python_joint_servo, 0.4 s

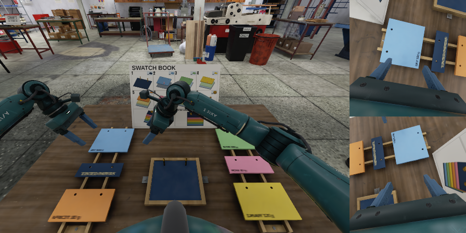R joints 66 10 -65 83 -104 76 -26, 482 102 98, 2 55 -84, 100 0 2, 82. L joints 51 57 -40 80 -86 96 -75, 489 346 80, -1 -45 -89, -100 2 0, 82. Torso joints 399. Base. Head 0 39. Camera 115 0 477, 77 0 -64, 0 -100 0
right.servo_j([1.153, 0.174, -1.126, 1.456, -1.810, 1.324, -0.451])
right.gripper.move(0.082)
left.servo_j([0.891, 1.001, -0.695, 1.405, -1.500, 1.667, -1.315])
left.gripper.move(0.082)
torso.move(0.399)
base.move(0.000, 0.000, 0.000)
head.move(0.001, 0.689)

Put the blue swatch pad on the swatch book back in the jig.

right.servo_j([1.227, -0.092, -1.232, 1.058, -1.857, 1.340, -0.534])
left.servo_j([0.906, 0.956, -0.734, 1.284, -1.572, 1.652, -1.401])
